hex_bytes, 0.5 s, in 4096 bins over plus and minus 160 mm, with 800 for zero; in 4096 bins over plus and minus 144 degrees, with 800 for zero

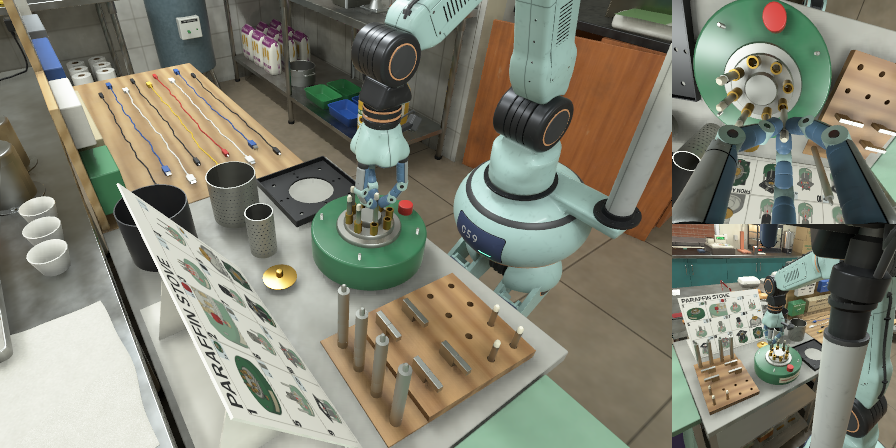R 72 458 618, 1 100 0, 27 0 -96, 5, tips 0 -10 146, 9 5 146, -9 5 146. Base. Camera 627, 0 64 77, 100 0 0

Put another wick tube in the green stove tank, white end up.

7FC7EE817800800800FFF8008008008008008008108107FD800800800
